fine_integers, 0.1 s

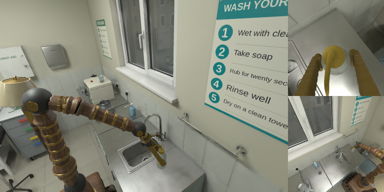R 611 -255 203, 39 -19 -90, -45 -90 -1, 77. Camera 204 -814 1083, 43 77 -47, 85 -52 -8
61095,-25478,20303,28945,-6815,6581,7737

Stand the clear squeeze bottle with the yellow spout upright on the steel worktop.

59897,-26452,15576,28969,-6664,6477,7400
